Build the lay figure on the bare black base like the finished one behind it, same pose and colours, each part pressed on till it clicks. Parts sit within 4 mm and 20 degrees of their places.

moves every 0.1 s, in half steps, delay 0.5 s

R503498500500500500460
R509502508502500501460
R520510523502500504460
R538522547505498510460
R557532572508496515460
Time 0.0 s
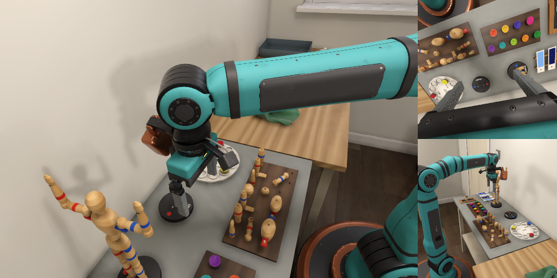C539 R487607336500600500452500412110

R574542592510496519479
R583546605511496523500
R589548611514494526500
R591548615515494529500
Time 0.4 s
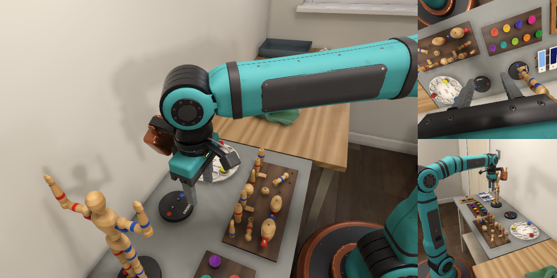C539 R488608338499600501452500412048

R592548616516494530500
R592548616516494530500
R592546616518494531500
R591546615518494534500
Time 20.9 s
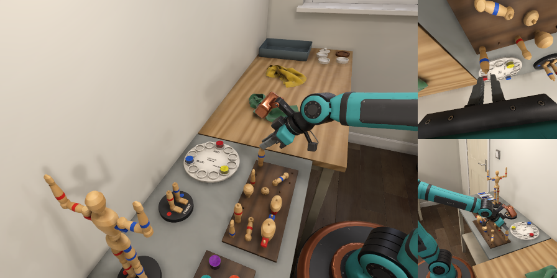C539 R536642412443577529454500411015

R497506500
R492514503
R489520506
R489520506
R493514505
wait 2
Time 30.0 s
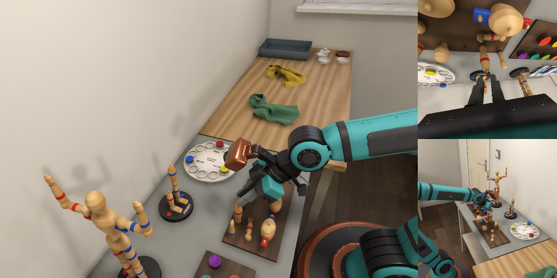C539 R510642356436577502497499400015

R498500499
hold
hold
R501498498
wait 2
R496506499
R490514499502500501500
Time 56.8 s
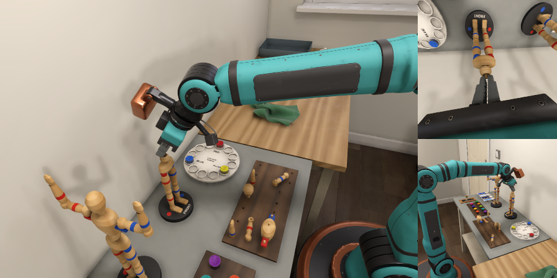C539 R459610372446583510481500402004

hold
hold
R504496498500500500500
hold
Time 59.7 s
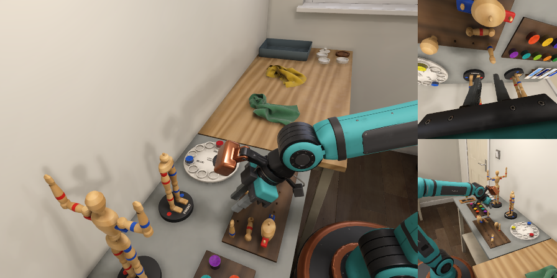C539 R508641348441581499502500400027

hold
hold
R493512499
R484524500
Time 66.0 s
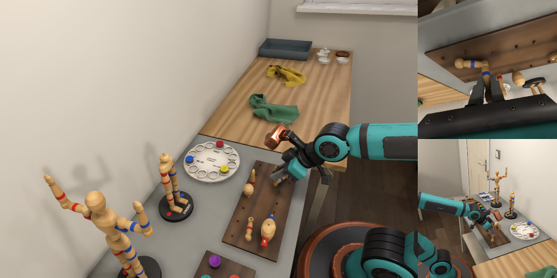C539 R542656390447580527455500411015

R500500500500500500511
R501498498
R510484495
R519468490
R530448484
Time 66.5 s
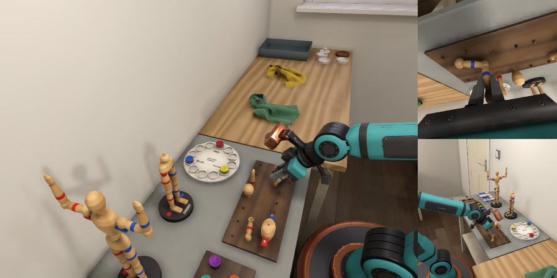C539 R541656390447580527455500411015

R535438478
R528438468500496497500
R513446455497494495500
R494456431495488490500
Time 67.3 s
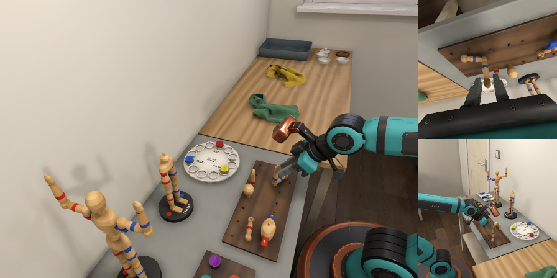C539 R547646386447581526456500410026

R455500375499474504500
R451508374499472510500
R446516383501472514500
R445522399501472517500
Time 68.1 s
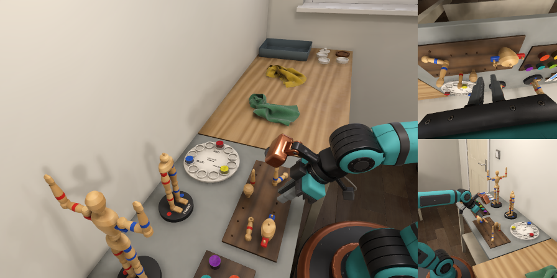C539 R536641352445583513477501403016

hold
hold
hold
R494508498
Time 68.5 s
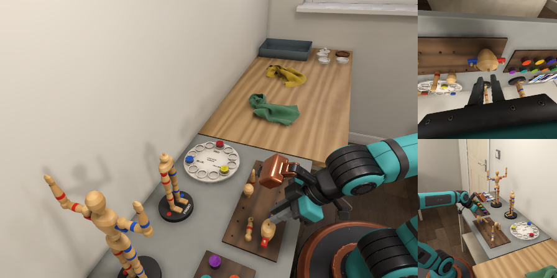C539 R530644343439579509486501401016

R491516498
R487522499
R487522499
R490516499
hold
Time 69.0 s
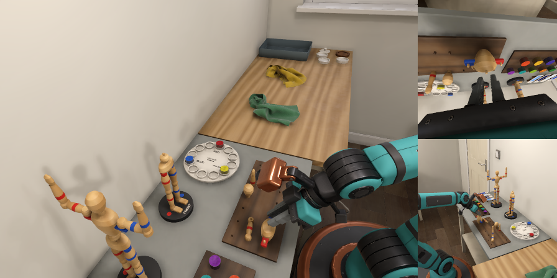C539 R529645342439579508488500401016

hold
hold
R500500500500500500484
hold
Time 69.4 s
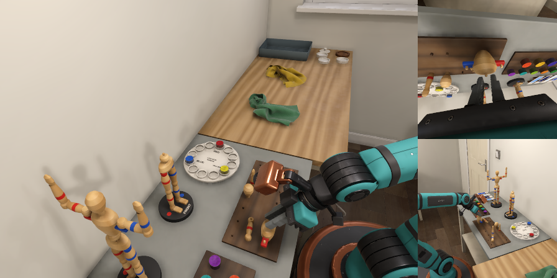C539 R527649342439579508488500401016

hold
hold
R500496500
R500482500
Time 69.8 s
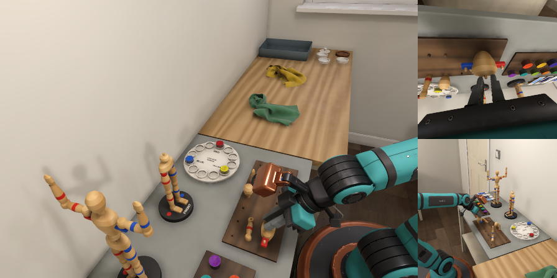C539 R527649342439579508488500401015

R496464502
R482436505
R463414512
R442396521
R427388529
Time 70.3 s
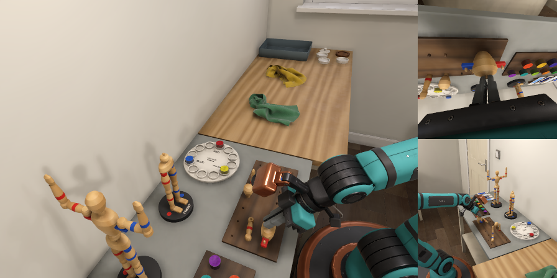C539 R527649342439579508488500401005

R417384534500502500500
R412386537
R409388540
R406390543
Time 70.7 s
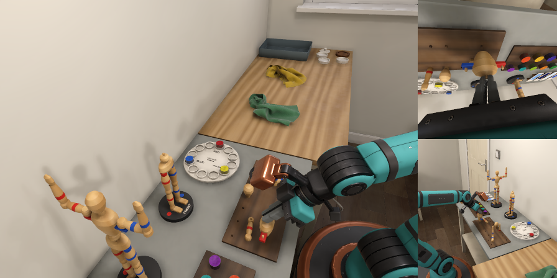C539 R524640343439579508488500401005

R407394546
R402396547
R401400549502502501500
R398404549
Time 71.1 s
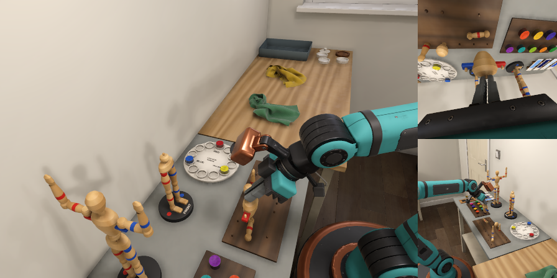C539 R513625348439579508487500401005

R394410551
R391416551500502503500
R387426552
R387440552
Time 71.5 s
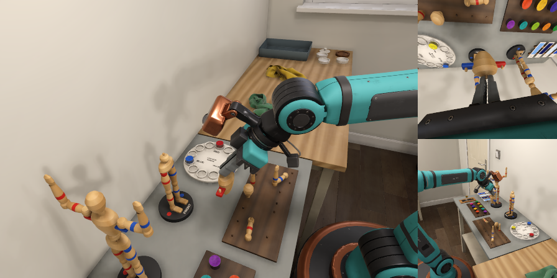C539 R498608354439579508487500401005

R395462549
R410486541500502500500
R437506530
R461520517
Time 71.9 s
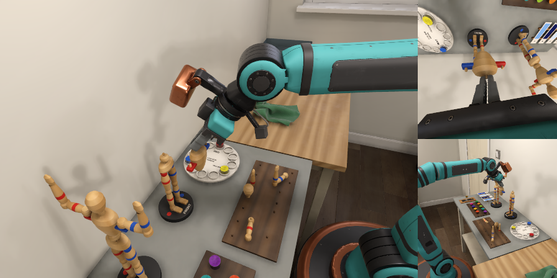C539 R479593363439579509486500401005

R482518508
hold
R499504502
hold
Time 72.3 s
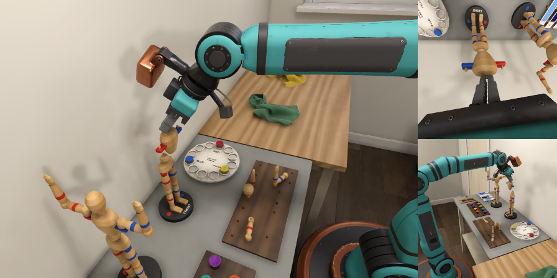C539 R463587371439579509485500401005

hold
hold
hold
hold
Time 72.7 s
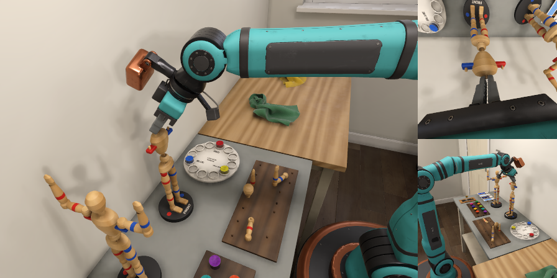C539 R459590372439579509485500401005

hold
R506496500
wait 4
R503498500
R503502500
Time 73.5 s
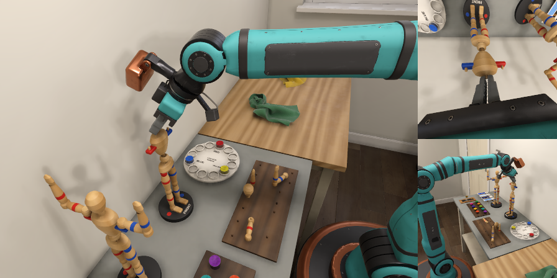C539 R459591372439579509485500401005

R501506498
R501510498
R501512498
R503512500
R503512500
R503512500
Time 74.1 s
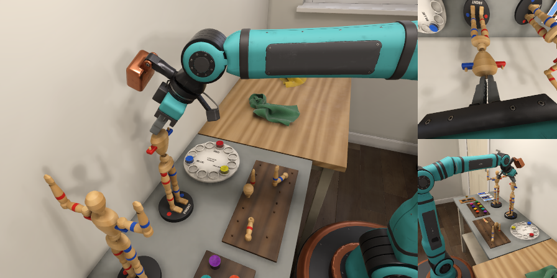C539 R459591372439579509485500401005

R502512501
R502514501
R500518500
R500522500
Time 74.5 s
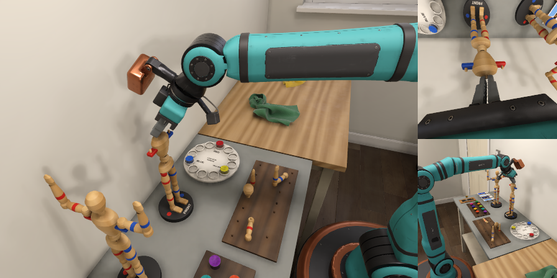C539 R459593372439579509485500401005

R500522500
R500498500500500500500
R498498499500500497500
hold
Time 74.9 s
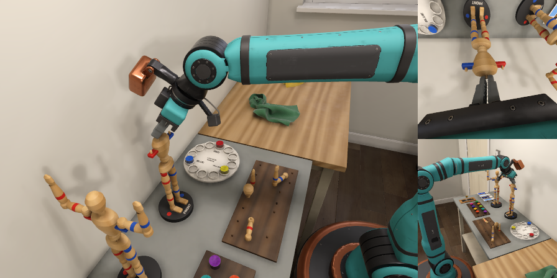C539 R460594372439578509485500401005

R501498498
hold
hold
R501498498500500500511
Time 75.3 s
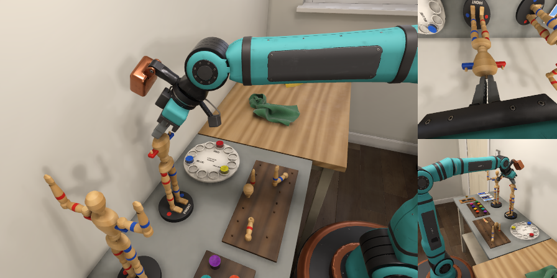C539 R459594372438578509485500401005

R503494500
R511482499
R523466499500498500500
R542458497498494499500
R559462499500488497515
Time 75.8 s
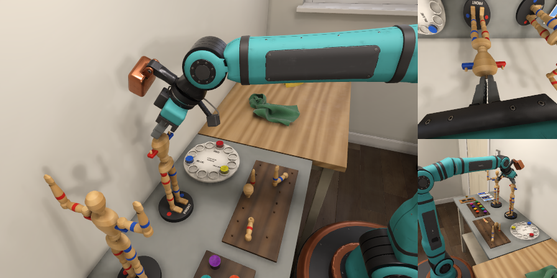C539 R459594372439579510485500401007

R587486507498480493500
R609512516499474492500
R628536525499472489500
R634552530501472490500
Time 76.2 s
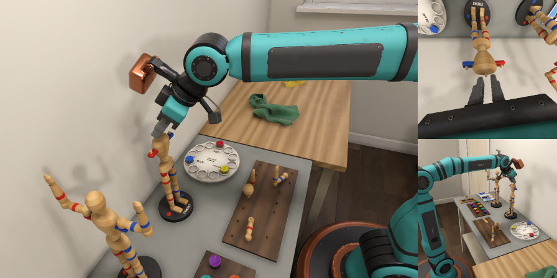C539 R462591372439579509486500401016

R634564535501472490500
R633570537501472490500
R630576540501472490500
R630578540501474490500
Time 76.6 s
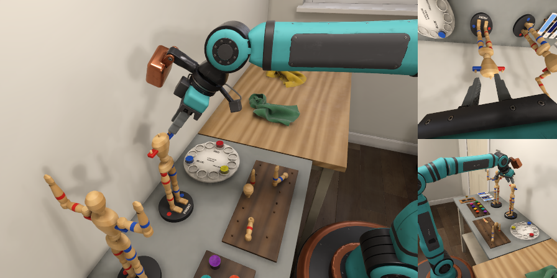C539 R476591374442581502498500400031

R627580540501474490500
R627582540502474489500
R624586540504474490500
R622588540504474490500
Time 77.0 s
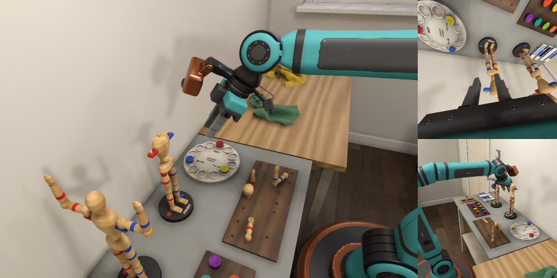C539 R497601380446584493513500401031

R620592539504474490500
R617594539504474490500
R616598538504474490500
R613602535504474490500
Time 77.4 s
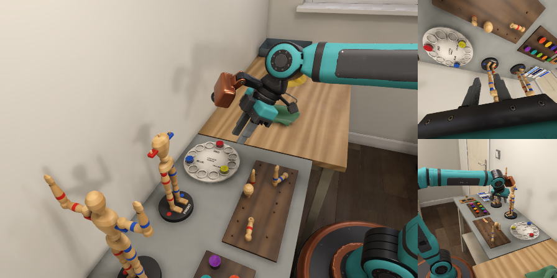C539 R514612385451586487525500403031

R607610530505474488500
R599616526506474490500
R582616519506474490500
R562612512505476491500
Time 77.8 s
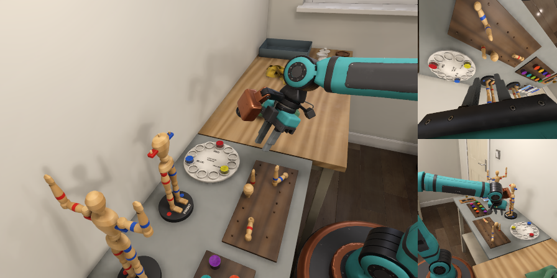C539 R534629392457589482540500408031

R537592503505480491500
R520570499504486493500
R507542495
R503522497501496498500
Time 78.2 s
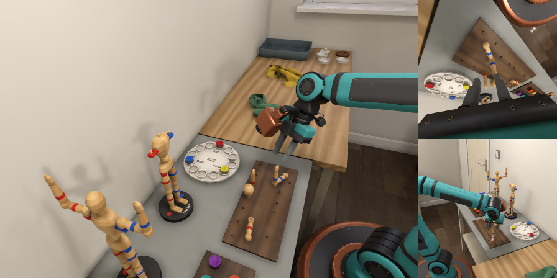C539 R548644396463591479551500414031

hold
hold
hold
hold
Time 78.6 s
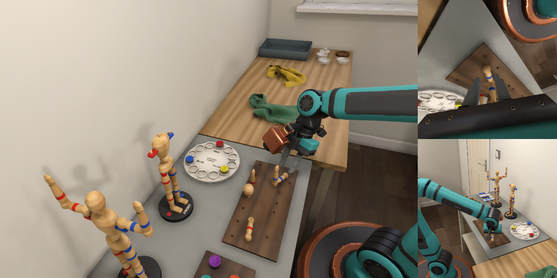C539 R554658397469592477560500420031

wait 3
R501498498
hold
hold
R498506496
R495516493
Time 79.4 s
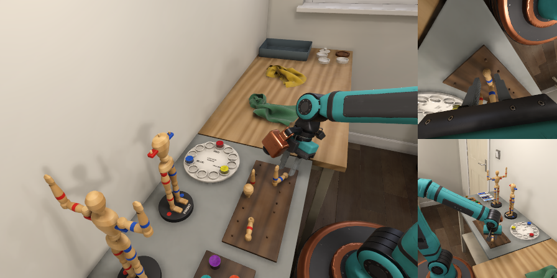C539 R554660397470593477561500420031

R492522493
R492522493
R495516496
R498508496500500500469
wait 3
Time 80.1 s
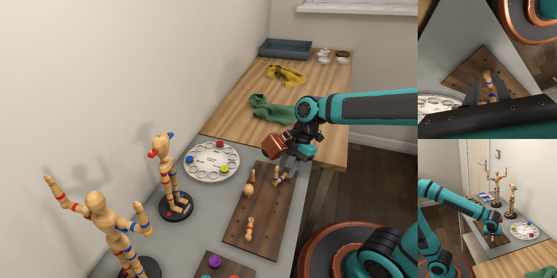C539 R553662396470593477561500420031

R501496498
R501482498500502500500
R498464499500508500500
R484438500500526500500
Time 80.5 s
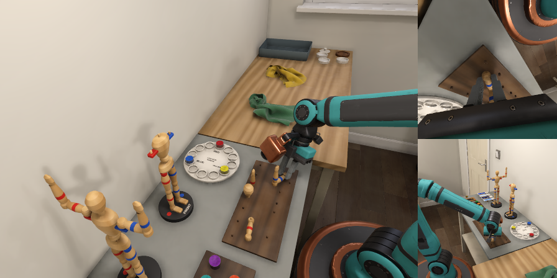C539 R552664396470593477561500420018

R470418500500548500500
R452402500500564500500
R439392500500574500500
R429384499502580501500
R422382498500582503500
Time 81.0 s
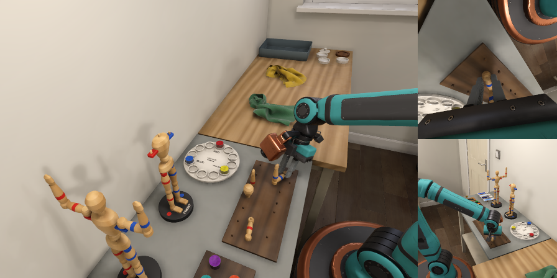C539 R552661396470593478559500419018

R418380497500582503500
R415380497500582503500
R413382496500582503500
R410382496500582503500
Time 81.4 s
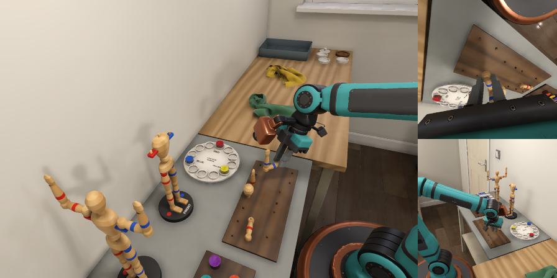C539 R543645396465593491524500403018

R407384493500582503500
R406388492502582501500
R403394489500584500500
R403398486502584501500
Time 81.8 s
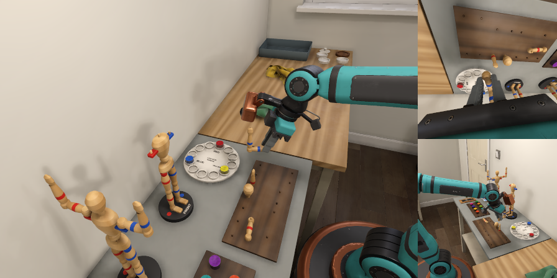C539 R532629396464593505486500401018

R400404484502584501500
R398410482502584501500
R394420478500582500500
R392430477500582500500
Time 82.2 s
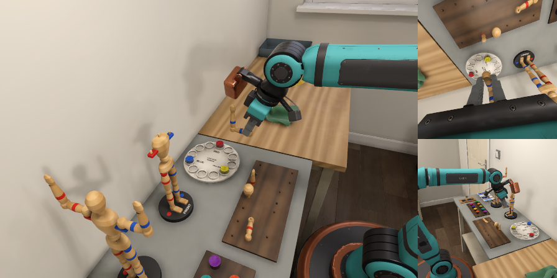C539 R516609395470593522441500420018

R388442473500582500500
R388456470500584500500
R387474467500584500500
R392492469500582500500
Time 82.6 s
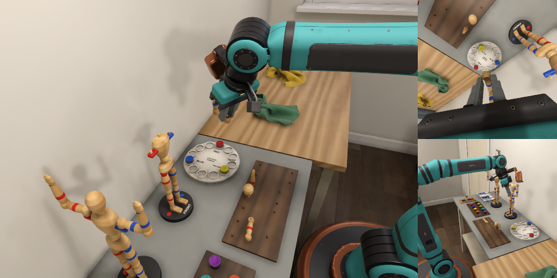C539 R502596393481593532414500449018

R405514469500576500500
R422530474500568500500
R446538482500554500500
R470538489500540500500
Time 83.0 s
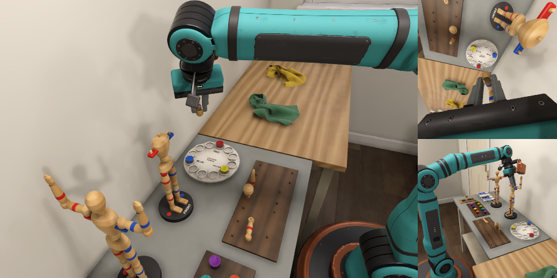C539 R482587388498593538400500496018

R487528494499524502500
R497516497
hold
hold
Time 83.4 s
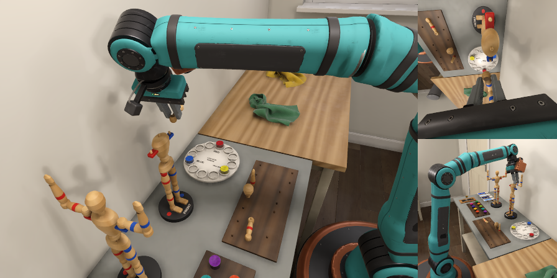C539 R469590384511592536405500530018

hold
hold
hold
hold
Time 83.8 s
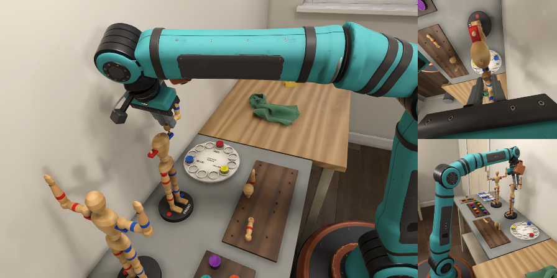C539 R466594383516593534410500543018

hold
R503496503
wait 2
R504500501
R506504502500502500500
R506506502
R505508504
R503510503
R503510503
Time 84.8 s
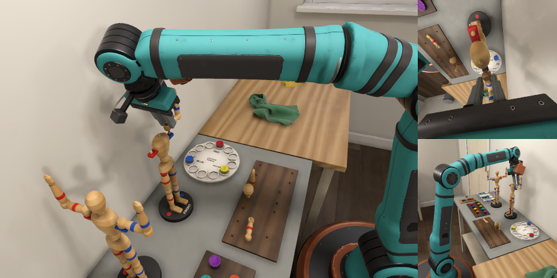C539 R466594383516593534410500543018

R503512500
R503510500
R503512500
R503510500
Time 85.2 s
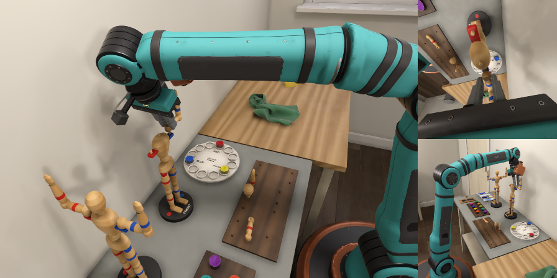C539 R467596383516593534410500544018

R502514501
R502518501
R500520500498500499500
hold
